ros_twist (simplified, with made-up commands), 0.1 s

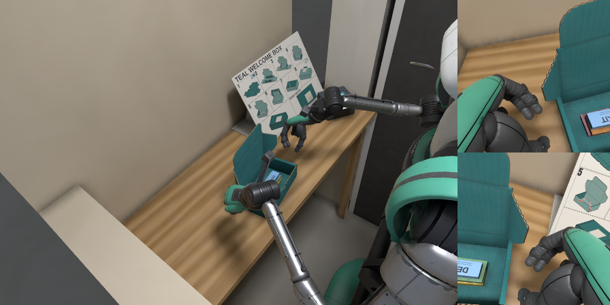R 461 -149 110, 0 37 -93, 96 -27 -11, 30, tips 15 25 124, 24 69 125, 7 70 125, -10 40 66, -22 39 60. L 469 133 123, -1 -38 -93, -98 -18 9, 30, tips 15 -24 124, 24 -69 125, 6 -69 125, -10 -40 66, -22 -39 60. Base. Camera 108 590 910, 47 -54 -70, -82 -55 -13

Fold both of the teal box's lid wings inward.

right_twist: {linear: {x: 0.138, y: -0.036, z: 0.055}, angular: {x: 0.06, y: -0.09, z: 0.75}}
right_gripper: {position: 0.030}
right_thumb: {thumb_x: 0.000, thumb_y: 0.000, thumb_z: 0.000}
right_index: {index_x: 0.000, index_y: 0.000, index_z: 0.000}
right_middle: {middle_x: 0.000, middle_y: 0.000, middle_z: 0.000}
right_ring: {ring_x: 0.000, ring_y: 0.000, ring_z: 0.000}
right_little: {little_x: 0.000, little_y: 0.000, little_z: 0.000}
left_twist: {linear: {x: 0.130, y: 0.013, z: 0.051}, angular: {x: 0.01, y: -0.11, z: -0.67}}
left_gripper: {position: 0.030}
left_thumb: {thumb_x: 0.000, thumb_y: 0.000, thumb_z: 0.000}
left_index: {index_x: 0.000, index_y: 0.000, index_z: 0.000}
left_middle: {middle_x: 0.000, middle_y: 0.000, middle_z: 0.000}
left_ring: {ring_x: 0.000, ring_y: 0.000, ring_z: 0.000}
left_little: {little_x: 0.000, little_y: 0.000, little_z: 0.000}
cmd_vel: {linear: {x: 0.000, y: 0.000}, angular: {z: 0.00}}
